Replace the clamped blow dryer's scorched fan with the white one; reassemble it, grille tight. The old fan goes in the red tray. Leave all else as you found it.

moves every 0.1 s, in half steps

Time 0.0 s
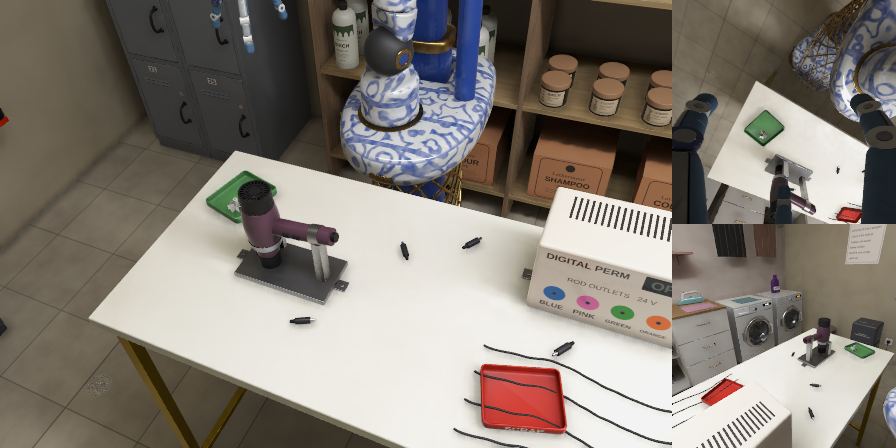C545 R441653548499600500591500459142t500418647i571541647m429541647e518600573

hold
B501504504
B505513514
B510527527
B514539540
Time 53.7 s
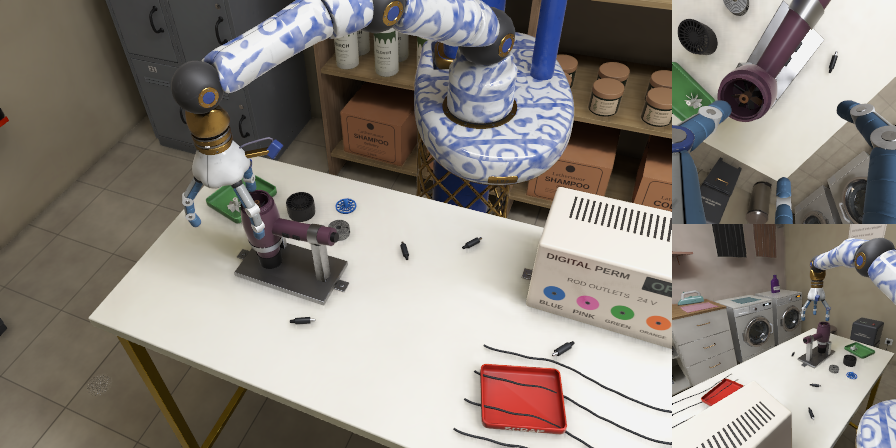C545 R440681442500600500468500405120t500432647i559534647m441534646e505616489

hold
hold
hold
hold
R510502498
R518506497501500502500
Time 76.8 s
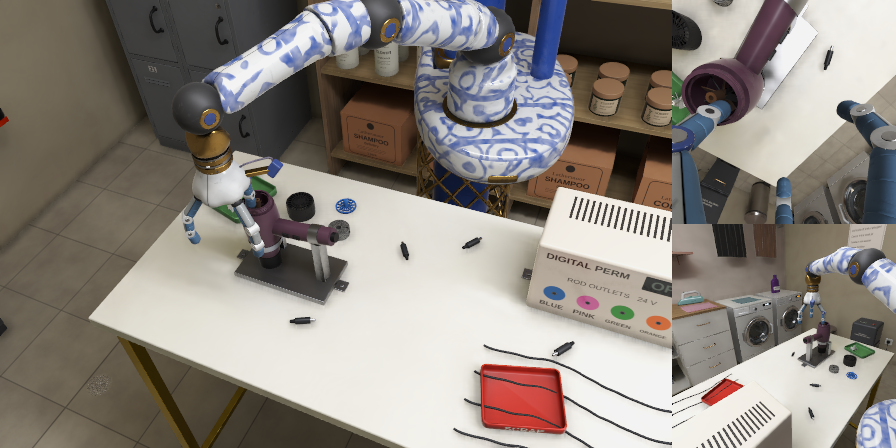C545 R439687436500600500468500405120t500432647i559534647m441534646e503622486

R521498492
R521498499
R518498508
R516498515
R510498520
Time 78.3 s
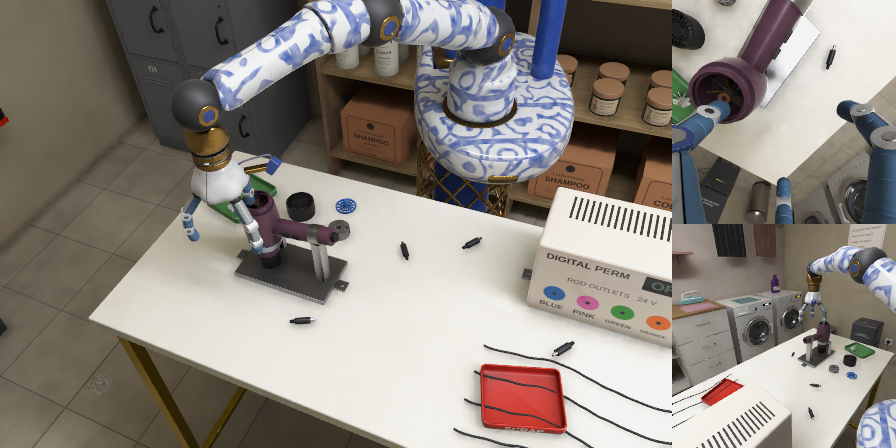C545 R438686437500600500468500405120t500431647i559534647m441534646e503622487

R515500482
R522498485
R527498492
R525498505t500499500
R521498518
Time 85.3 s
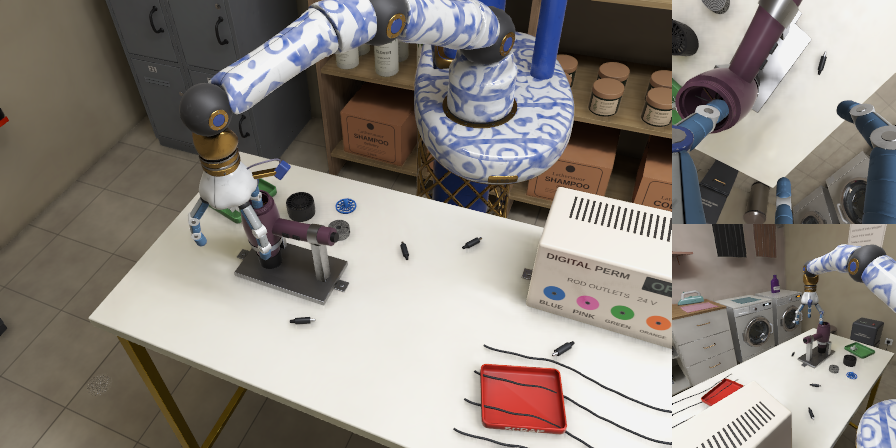C545 R443686434499600500468500405121t500431646i559534647m441534646e505620485

R527498520
R516498526t500502500
R505498530
R496496525t500499500
R491490516t500496500
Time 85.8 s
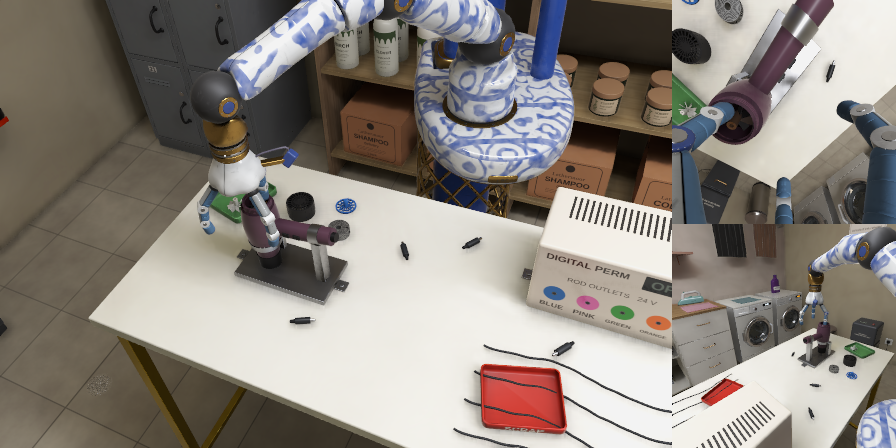C545 R445685441499600500468500405118t500435647i559534647m441534646e509612489

R490482508
R493478503
R483482500
R473490502
R477496502
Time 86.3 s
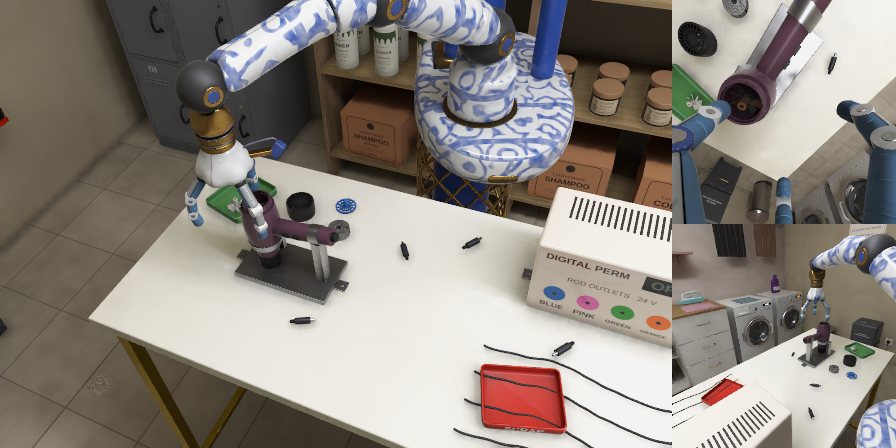C545 R440681441500600500468500405120t500432647i559534647m441534646e506615489

hold
hold
hold
R516506496500492500500
R531512493500484500500
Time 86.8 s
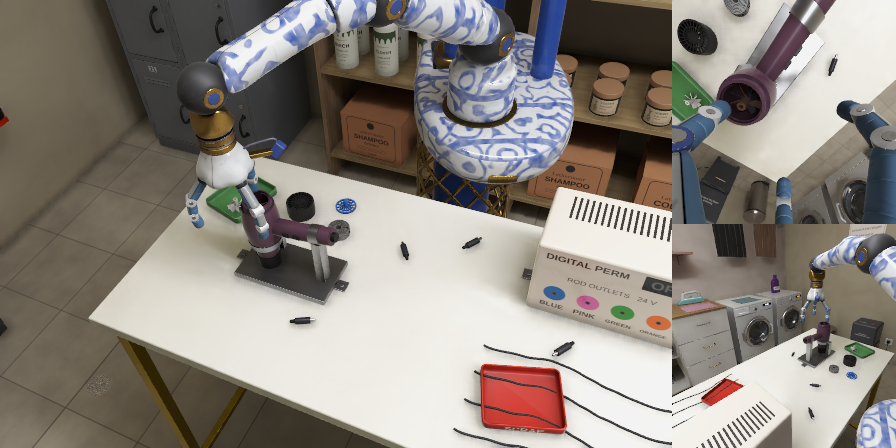C545 R442682441500600500471500404120t500432647i559534647m441534646e506614490

R528518494500482500500
R514524497500482500500
R504522500500480500500
R502514499500482500500
R498506488500488500500
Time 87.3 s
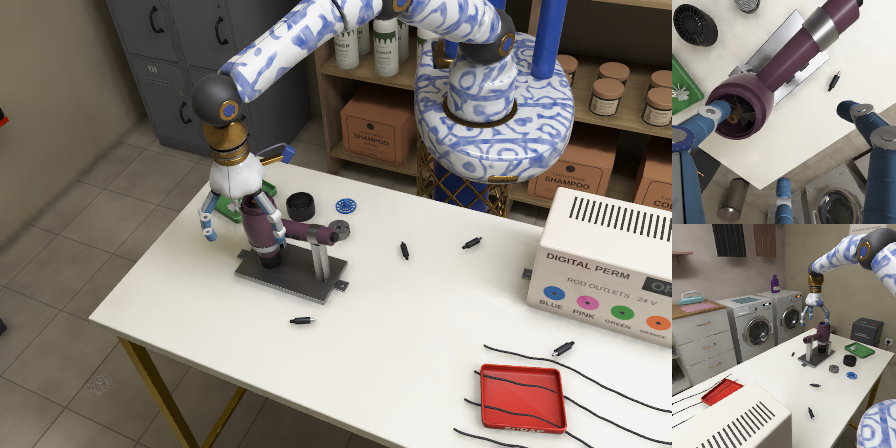C545 R445687440500600500488500401120t500431647i559534647m441534646e508612490

R495502476
R496500472t500502500
R497498474
R495496476t500510502
R496494478t500515503
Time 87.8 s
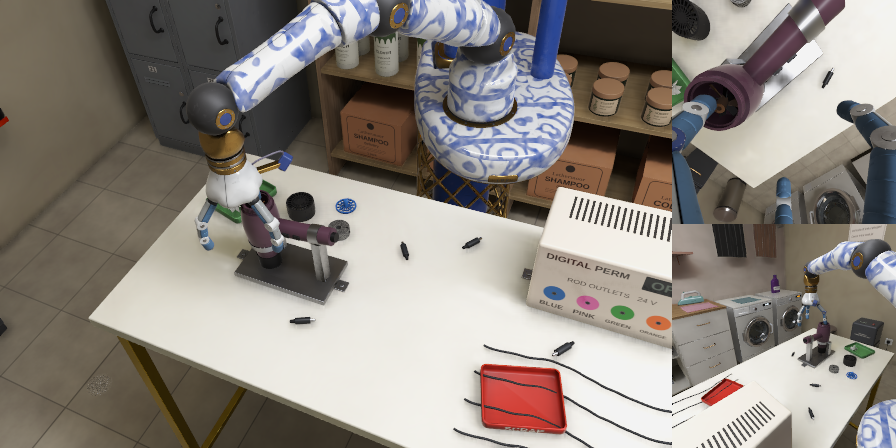C545 R444686436500600501488501401128t500419643i559534647m441534646e506617487

R496492484t500519504
R499496492t500520504
R499492496t500519503
R499490496t500520503
R500490506t500503500
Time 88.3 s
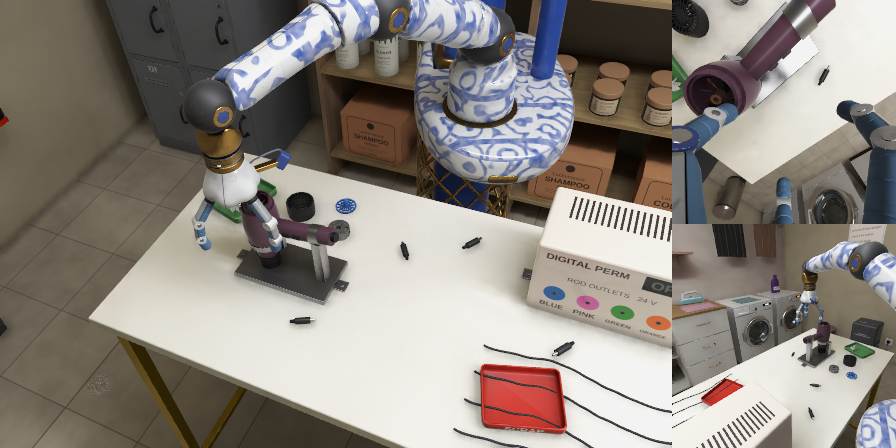C545 R444684434500600501489501401114t500441648i559534647m441534646e506618486

R502488516t500497500
R505486526t500492499
R503484531t500494499
R496490523t500496499
R488496513
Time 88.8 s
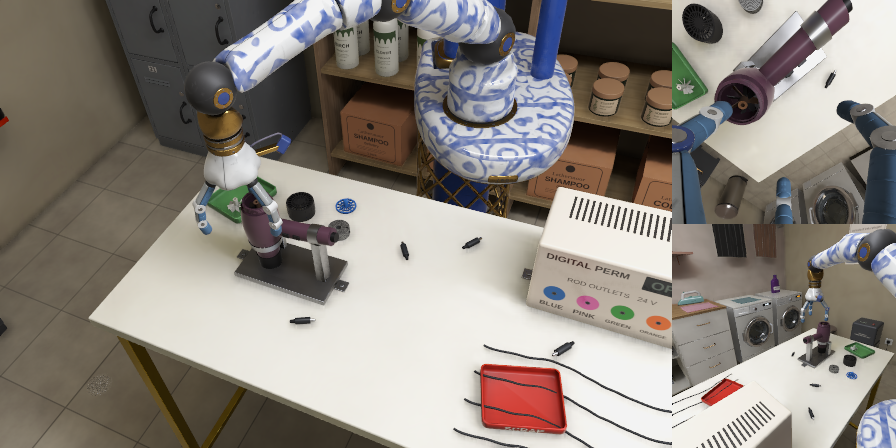C545 R444681440499600500489500401119t500433647i559534647m441534646e507612490

hold
R496500501t500499500
hold
R500500500
R502500499500502500500
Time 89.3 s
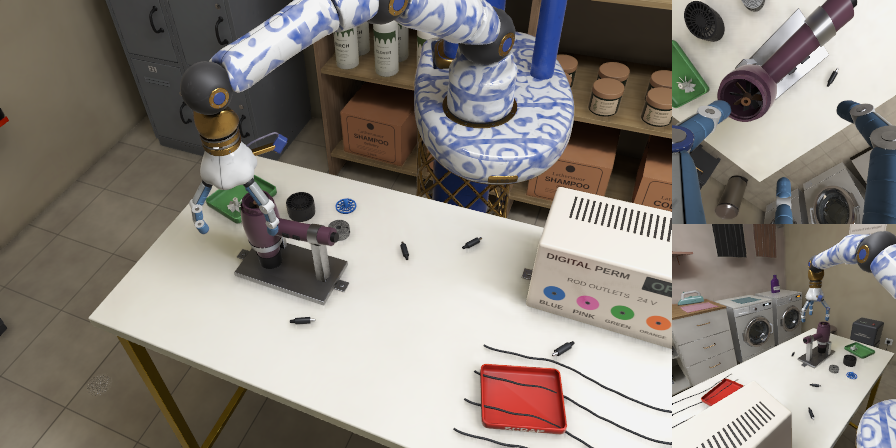C545 R443681440500600500489500401120t500432646i559534647m441534646e507613490

R506500500500514500500
R508500504500528500500
R500498504500534500500
R489498506500534500500
R481500507500534500500
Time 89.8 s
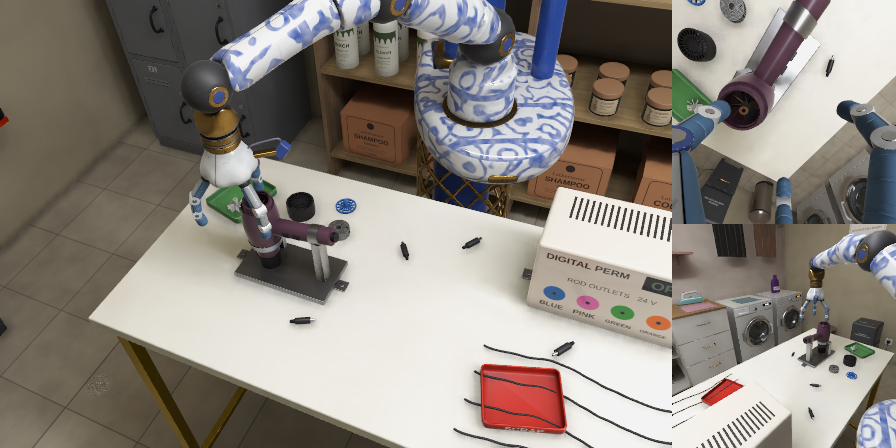C545 R442681441500600500463500407120t500432646i559534647m441534646e507613490

R480500510500536500500
R483500511500536500500
R483500511500534500500
R483500513500534500500
R483502513500534500500
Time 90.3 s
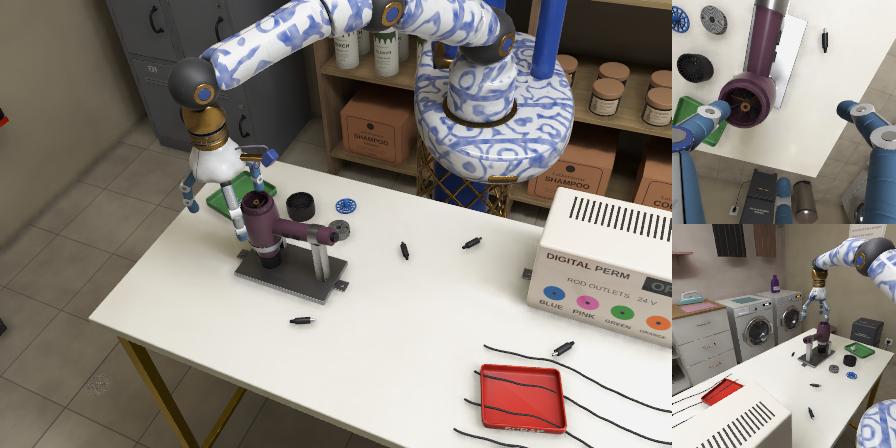C545 R437681444500600500435500424120t500432646i559534647m441534646e505616489

R486504514501534502500
R490510512501534502500
R492518514500534500500
R492524514500534500500
R492520512500534500500
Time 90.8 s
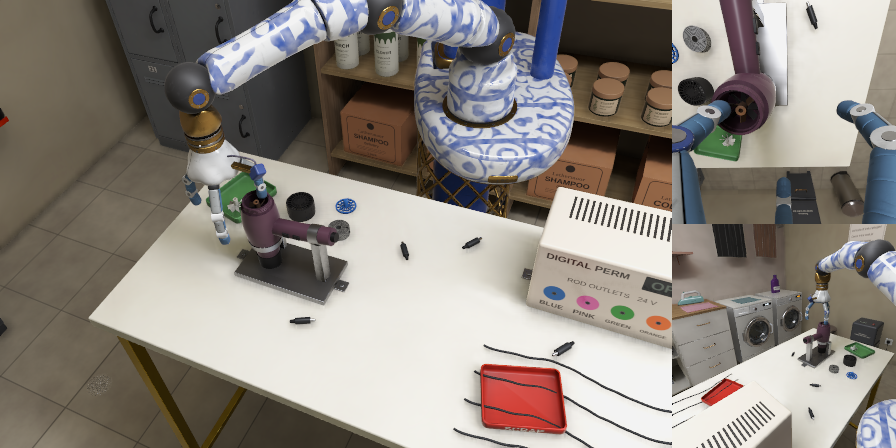C545 R434685447500600500414500449120t500432646i559534647m441534646e504617489

R492512507500532500500
R487506499498520501500
R478502491
R472498489
R474498488t500505501
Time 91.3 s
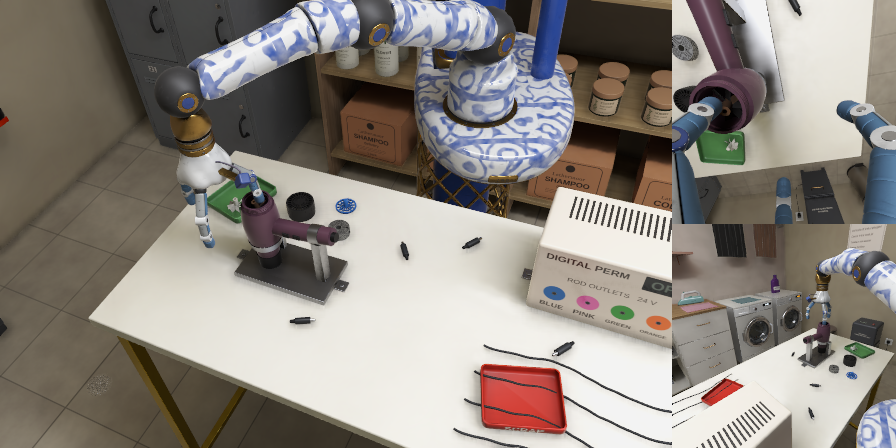C545 R430686447500600500409500459126t500422644i559534647m441534646e500624489

R479496489t500510502
R482496492t500515503
R488498496t500514502
R492494496t500515503
R495492498t500517503
